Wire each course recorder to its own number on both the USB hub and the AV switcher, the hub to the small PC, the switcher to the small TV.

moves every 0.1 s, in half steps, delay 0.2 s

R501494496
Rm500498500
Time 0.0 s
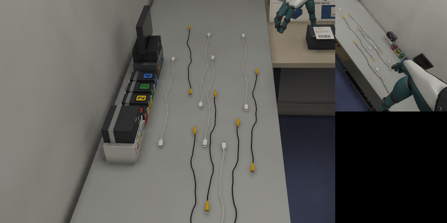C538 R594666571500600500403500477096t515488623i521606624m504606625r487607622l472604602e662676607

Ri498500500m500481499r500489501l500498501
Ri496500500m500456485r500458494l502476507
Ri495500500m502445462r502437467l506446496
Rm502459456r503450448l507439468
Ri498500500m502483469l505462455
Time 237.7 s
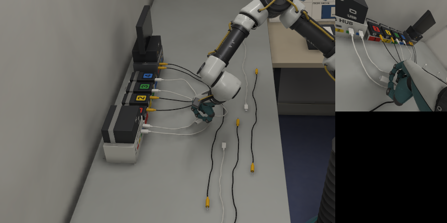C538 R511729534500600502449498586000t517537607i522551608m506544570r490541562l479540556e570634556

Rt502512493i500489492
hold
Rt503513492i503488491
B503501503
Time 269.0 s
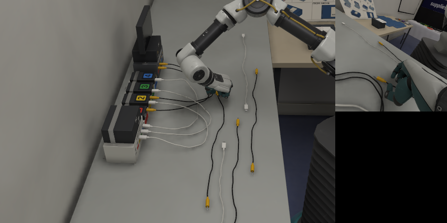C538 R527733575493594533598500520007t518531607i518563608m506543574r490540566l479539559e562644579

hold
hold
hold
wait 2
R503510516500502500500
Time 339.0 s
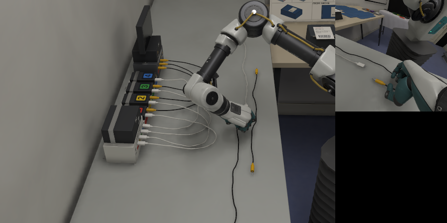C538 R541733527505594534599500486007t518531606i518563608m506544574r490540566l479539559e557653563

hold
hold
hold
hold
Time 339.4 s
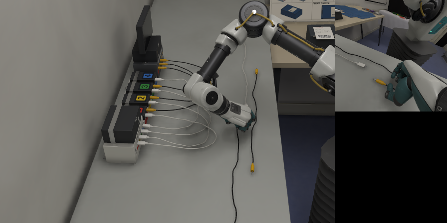C538 R542733528505594534599500486007t518531606i518563608m506544574r490540566l479539559e557653564

R501510517
R500524532500502500500
R500534532
R501532521
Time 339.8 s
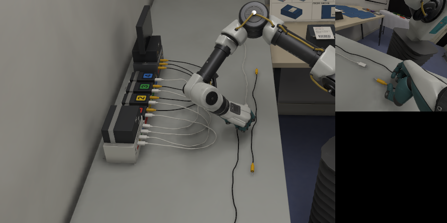C538 R541737532506594534599499485007t518531606i518563608m506544574r490540566l479539559e557656567

R501520509
hold
hold
Rt499503500i500495500
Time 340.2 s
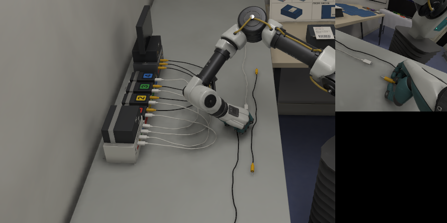C538 R541740534506594534599500485007t518532606i518563608m506544574r490540566l479539559e557660568

hold
Ri501495500
Rt500502500i501495500
Rt500502501
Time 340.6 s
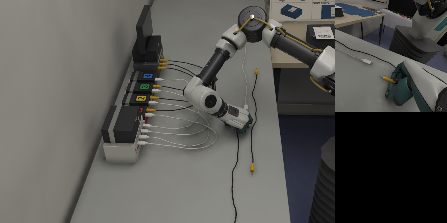C538 R541740534506594534599500485001t518534606i519558608m506544574r490540566l479539559e557660568

Rt500498500i499500500
Rt500501499i500499499m500500499r500501498l500500499
Rt500502498i500498498m500500497r500500497l500500497
Rt500503499i500497499r500500497
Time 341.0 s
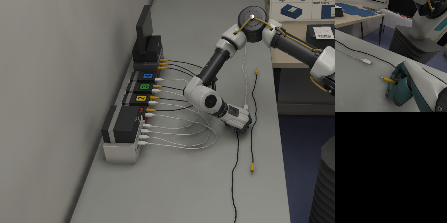C538 R541740534506594534599500485001t518534606i519557607m506544574r490540566l479539559e557660568

Rm500500497r500500497l501501498
Rm500500497r500500497l501501498
Rt500503499i500497499m500500497r500500497l500501498
Rm500500497r500500497l500500498
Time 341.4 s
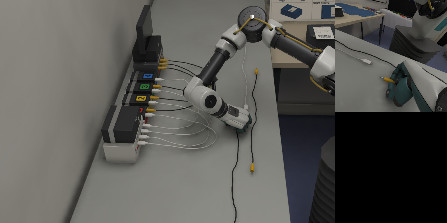C538 R541740534506594534599499485000t518535605i519556607m507544570r490540562l479540556e557660568

Rm500500497l500500498
R502494501t501507497i502493497r500501499
R502490501t501513494i502488493r500501499
R497478503497496503500t502514493i503487493m500501498r500501499l500501499
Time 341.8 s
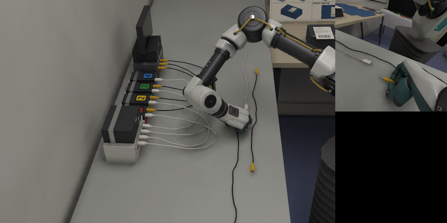C538 R541740534506594534599500485000t518535605i519556607m507544566r490540559l479541553e557660568

R487464506494490506500i501487492m500501498r500501498
R470458515487482513500t502514493m500501498l500501499
R449462528480472517500m500500498l500500499
R441470532476466517500r499501499l500500499
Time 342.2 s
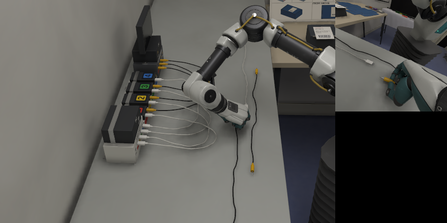C538 R538735535499595530600503491000t518536606i519555608m507545564r490542557l478542552e560661572

R449478528478470516500t503517490i504483488
R467488519486478510500t503519488i505481486
R485494508t503522485i505479483r500501499
R497496501499496502500t502518489i504482487m500501499r500501498l500501499
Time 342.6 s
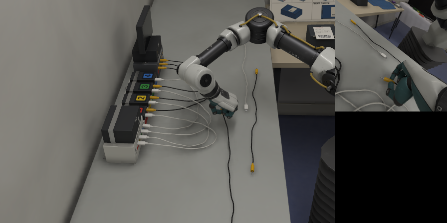C538 R527731540485598514599514509000t518537606i519556608m507545563r490542557l478542551e564667578

Rt502514492i503485490
Rt502513493i503486490
hold
B499499499
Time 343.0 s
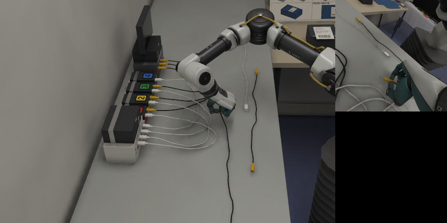C538 R526731541484598513598514511000t518537606i519556608m507546562r490543555l478543550e565667578

B496494495
B491486489
B486478483
B481473478
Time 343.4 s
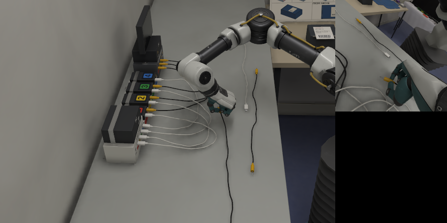C538 R527731544484598514598514510000t518537606i519556608m507546562r490543555l478543550e566667582

B478469474
B476466472
R505494497 B476465472
B477466472
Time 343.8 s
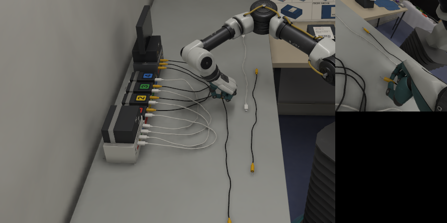C538 R532731569485598514599514503000t518537606i519556608m507546562r490543555l478543550e573668604

B480469475
B483474478
B486480484
B491487489
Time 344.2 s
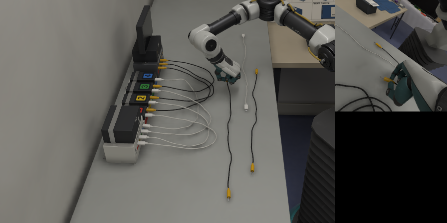C538 R538731594486598515599514495000t518537606i519556608m507546562r490543555l478543550e582667624

hold
hold
hold
hold
